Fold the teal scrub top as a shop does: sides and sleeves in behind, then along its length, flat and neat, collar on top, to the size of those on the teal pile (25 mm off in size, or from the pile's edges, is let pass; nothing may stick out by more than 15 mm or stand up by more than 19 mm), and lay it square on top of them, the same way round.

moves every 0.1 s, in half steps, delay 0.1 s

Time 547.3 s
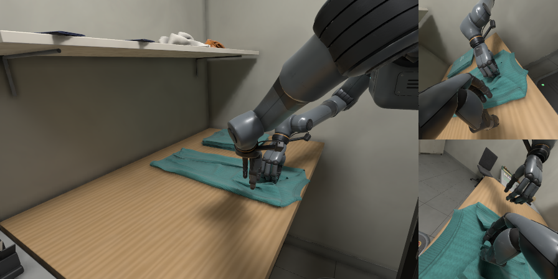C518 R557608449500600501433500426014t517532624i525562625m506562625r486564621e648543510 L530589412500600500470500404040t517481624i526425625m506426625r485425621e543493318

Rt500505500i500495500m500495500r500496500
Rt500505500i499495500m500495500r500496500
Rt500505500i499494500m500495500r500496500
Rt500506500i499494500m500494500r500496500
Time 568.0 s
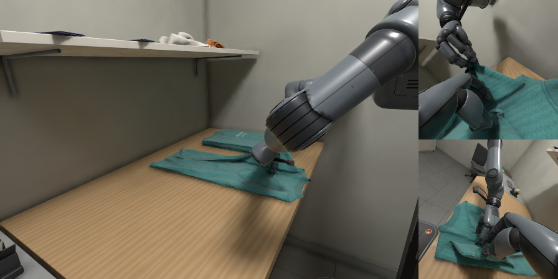C518 R574579483502600502426503433000t515540625i524552625m506552626r487548621e672512528 L562605471517590541466544417032t517479624i526431624m506431625r485431621e539530354

L492474484499500502500t500497500e500490475
L484468471497500503500
L477470459492498502500
L469474452490498503500
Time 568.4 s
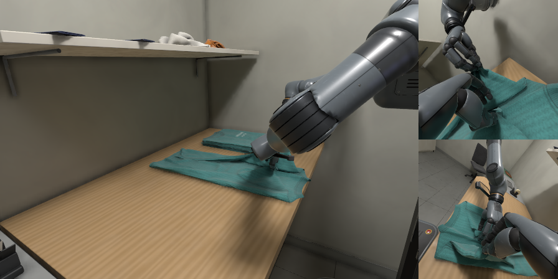C518 R574579483502600502426503433000t515540625i524552625m506552626r487548621e672512528 L560600468516591539466542416028t517476624i526431624m506431625r485431621e539528349

L463476446489498505500
L458476441487496505500
L454476435486496504500
L451478432488496503500
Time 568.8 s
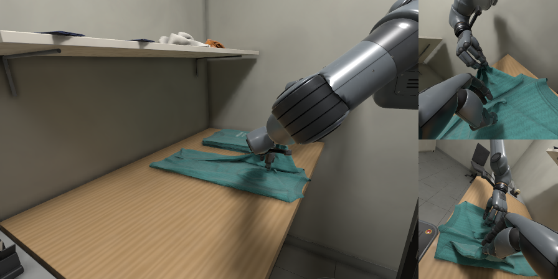C518 R574579483502600502426503433000t515540625i524552625m506552626r487548621e672512528 L552595456511594532467534412028t517475624i526431624m506431625r485431621e537520339

L447478431488496503500
L446478429488496503500
L444480430490494503500
L443482430490494503500
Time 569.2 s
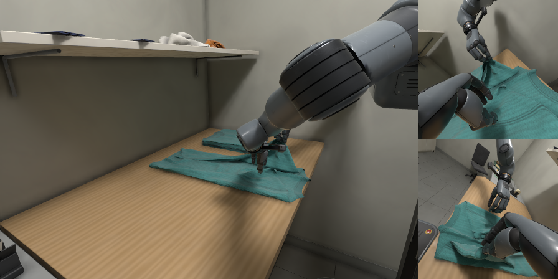C518 R574579483502600502426503433000t515540625i524552625m506552626r487548621e672512528 L541590440508597524469525408028t517475624i526431624m506431625r485431621e537508329

L441482433490496503500
L440484435490496503500
L442488437492494502500
L445488440492494502500
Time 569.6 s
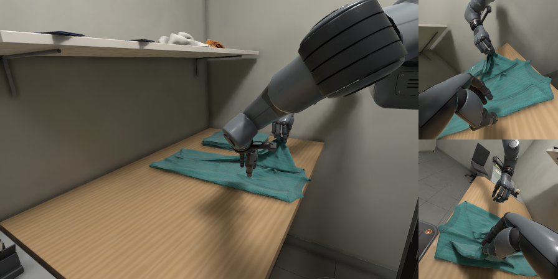C518 R574579483502600502426503433000t515540625i524552625m506552626r487548621e672512528 L528586425505598518472519406028t517475624i526431624m506431625r485431621e541499322

L449490445494496502500e509474485
L455492454496496501500
L472496472
hold
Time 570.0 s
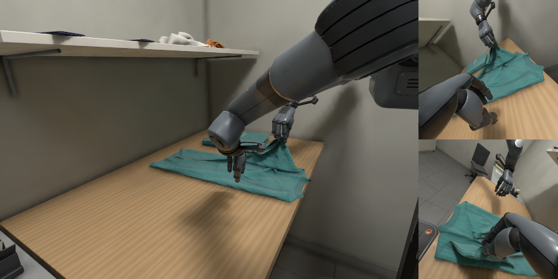C518 R574579483502600502426503433000t515540625i524552625m506552626r487548621e672512528 L517584414503599515476515404028t517475624i526431624m506431625r485431621e543494318

hold
hold
hold
hold
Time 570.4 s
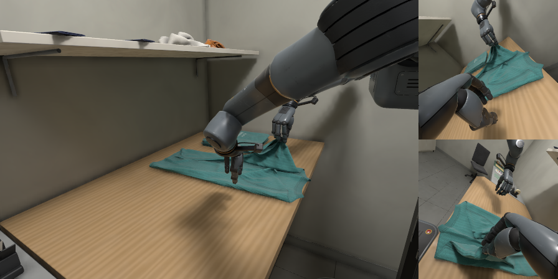C518 R574579483502600502426503433000t515540625i524552625m506552626r487548621e672512528 L516584412503599514476514404028t517475624i526431624m506431625r485431621e543494317

hold
hold
hold
R500500500
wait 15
L512502507498502501500
L526504514
L536506520496502501500
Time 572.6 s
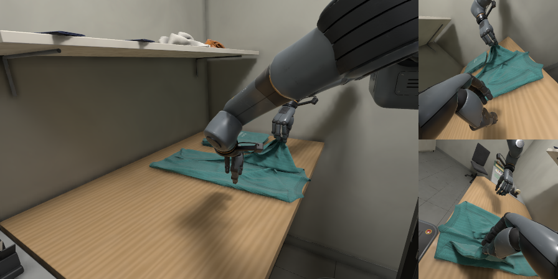C518 R574579483502600502426503433000t515540625i524552625m506552626r487548621e672512528 L517584413503599513476514404028t517475624i526431624m506431625r485431621e543494318

L543508522496504501500
L548512525496504501500
L550516526496504501500
L552522526496506501500
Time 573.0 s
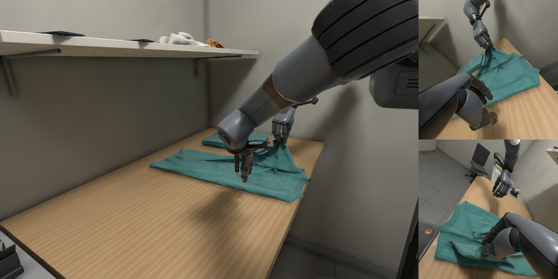C518 R574579483502600502426503433000t515540625i524552625m506552626r487548621e672512528 L526586417503599511473511404028t517475624i526431624m506431625r485431621e542495319

L555526527496506501500
L555528527494506502500
L552530526494506502500
L550532524495506503500
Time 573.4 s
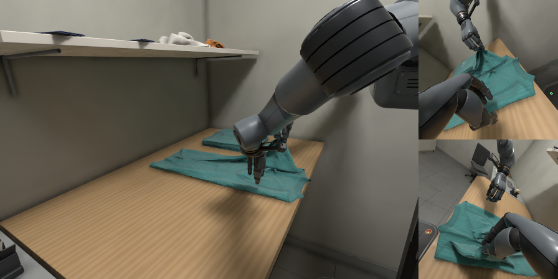C518 R574579483502600502426503433000t515540625i524552625m506552626r487548621e672512528 L537592423502600507469507405028t517475624i526431624m506431625r485431621e540500322

L545534523495506503500
L543536522494506502500
L540538520494506502500
L531540517497504503500
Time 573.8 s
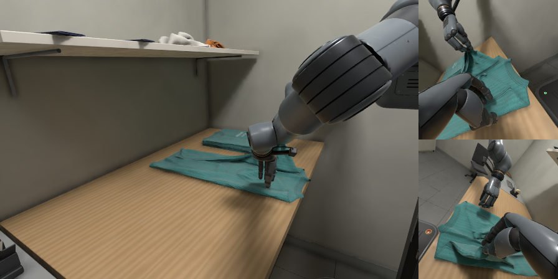C518 R574579483502600502426503433000t515540625i524552625m506552626r487548621e672512528 L547599428501600502465502406028t517475624i526431624m506431625r485431621e540510326

L523540509499504502500
L511536503
L504530501500500500500
L502518499
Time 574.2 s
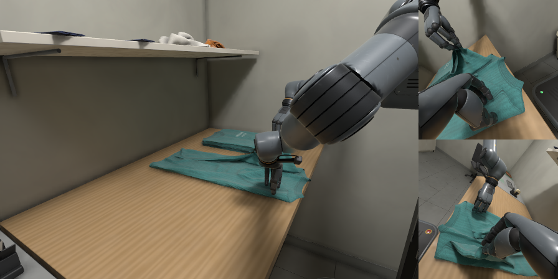C518 R574579483502600502426503433000t515540625i524552625m506552626r487548621e672512528 L552607431500600500462500407028t517475624i526431624m506431625r485431621e541518330

hold
hold
Li500500501
L499502496
L496502493
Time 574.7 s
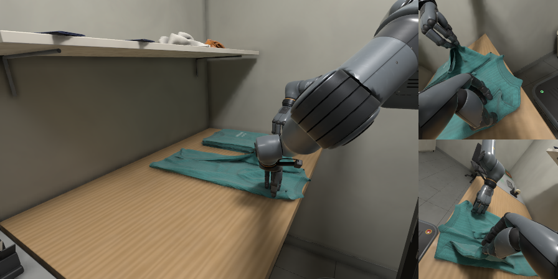C518 R574579483502600502426503433000t515540625i524552625m506552626r487548621e672512528 L552609431500600500463500407027t517475624i525431624m506432624r485431621e542519330

L493502489
L493502487
L493502487
L493502487
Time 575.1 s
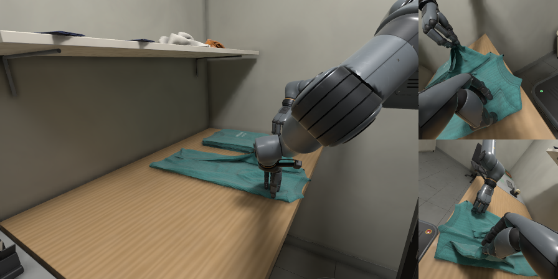C518 R574579483502600502426503433000t515540625i524552625m506552626r487548621e672512528 L551609429500600500463500407028t517475624i526431625m506431625r485431621e542518330

L493502489i500501499
L494502491
L496502493
hold
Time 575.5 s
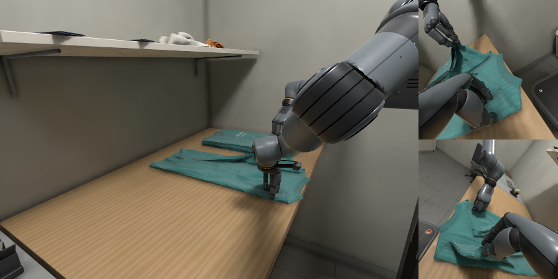C518 R574579483502600502426503433000t515540625i524552625m506552626r487548621e672512528 L550609427500600500462500407027t517475624i525431624m506431625r485431621e542517329

hold
hold
R496500491 L498488499m500501500
R489500480499498502500 L498474499
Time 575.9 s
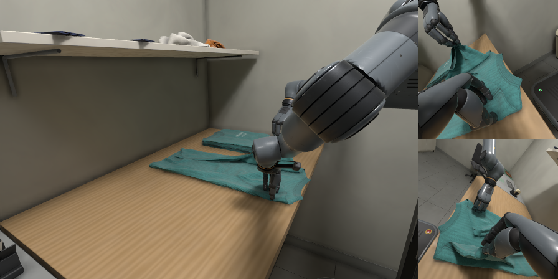C518 R574579483502600502426503433000t515540625i524552625m506552626r487548621e672512528 L550609427500600500463500407027t517475624i525432624m506431625r485431621e542516328

R485502473497496503500 L496468499
R483504467497496505500 L493468496e492472494
R480506464495496505500 L487468491e492466492
R478508462495496505500 L480468487502498499500m500499500
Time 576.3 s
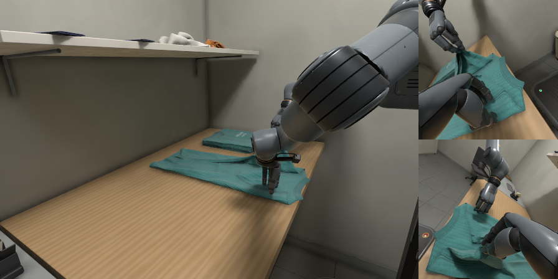C518 R571580476500600500428500431000t515540625i524552625m506552626r487548621e669516527 L549602426500600500463500407027t517475624i525432624m506432625r485431621e541512327

R477512460493494506500 L472470478504498499500
R477514460494494508500 L466472474505498497500
R475518459494496508500 L461474471503498497500
R475522461492496508500 L458476472504496499500
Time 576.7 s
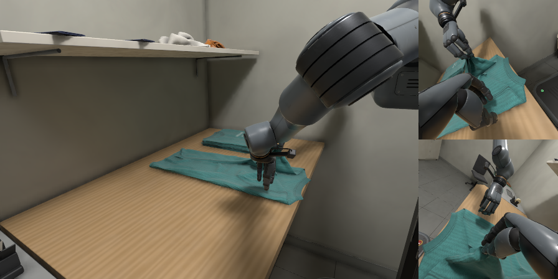C518 R565583468495600496431494428000t515540625i524552625m506552626r487548621e664523525 L542596421501600503464503407027t517475624i525432624m506431625r485431621e540503323

R477526460492496508500 L458478472504496499500
R478530462492498508500 L460478473504496499500
R478534464490498509500 L463480477504496499500
R481536468490498509500 L461484477503496497500
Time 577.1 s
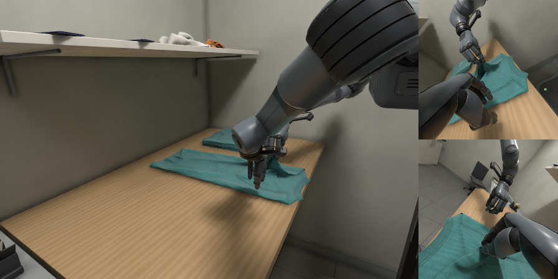C518 R560589459490599489433485427000t515540625i524552625m506552626r487548621e660531520 L533591415501600506467506406027t517475624i525432624m506431625r485431621e542495320

R482536470492498508500 L461486477501496498500
R483534473494500508500 L462486481502496499500
R484530477493500506500 L464488480502496499500
R489528480493500506500 L466490482502496499500
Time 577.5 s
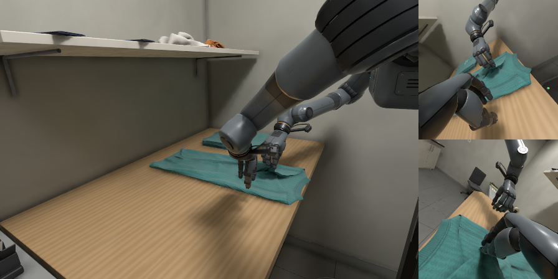C518 R556597453485597484435477428000t515540625i524552625m506552626r487547621e657537516 L525588411502600509470509405027t517475624i525432624m506431625r485431621e543492318

R490524486495500505500 L469492483502496499500
R493520489495500503500 L474494486502496499500
R494512493 L483496492
hold
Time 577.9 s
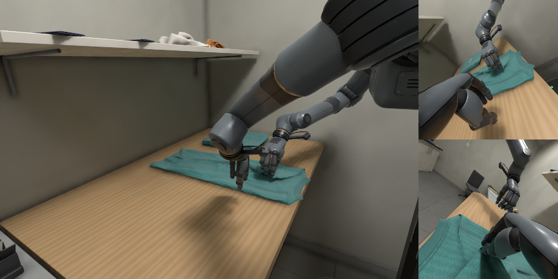C518 R554602450482596479436473428000t515540625i524552625m506552626r487547621e655540513 L519586408502599510472510404027t517475624i525432624m506431625r485431621e544491317

hold
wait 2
R497502495501500502500
R490504486
R486506479498500501500
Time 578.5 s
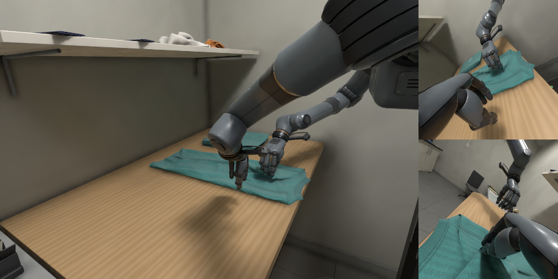C518 R553602449481596480436472428000t515540625i524552625m506552626r487547621e655541512 L519586408502599510472510404027t517475624i525432624m506431625r485431621e544491317

R484506477497500503500
R483508475
R484508477499502502500
R486506479
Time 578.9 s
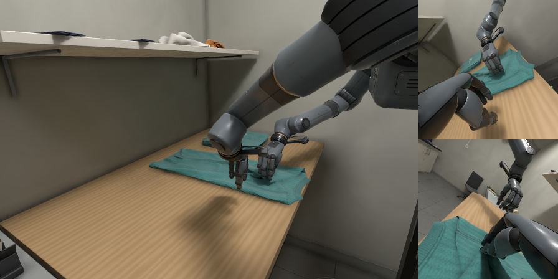C518 R550603444480596478436470429000t515540625i524552625m506552626r487547621e652544509 L519586408502599510472510404027t517475624i525432624m506431625r485431621e544491317

R489504482498500501500 L500500500
hold
hold
hold
